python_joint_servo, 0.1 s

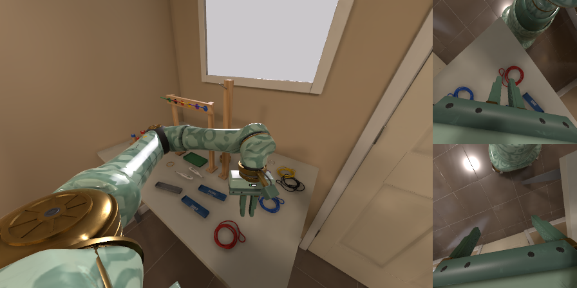R joints 94 46 -88 123 -130 110 -139, 412 -173 127, 0 0 -100, 0 100 0, 110. L joints 89 54 -74 123 -122 118 -104, 391 201 170, -13 -11 -99, -73 69 2, 14. Torso joints 283. Base. Head 48 30. Camera 150 67 543, 58 64 -50, 74 -67 0
right.servo_j([1.633, 0.804, -1.536, 2.141, -2.274, 1.918, -2.426])
right.gripper.move(0.110)
left.servo_j([1.550, 0.941, -1.296, 2.151, -2.136, 2.063, -1.808])
left.gripper.move(0.014)
torso.move(0.283)
base.move(0.000, 0.000, 0.000)
head.move(0.830, 0.523)

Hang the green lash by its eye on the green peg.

left.servo_j([1.499, 0.947, -1.255, 2.096, -2.120, 2.056, -1.613])
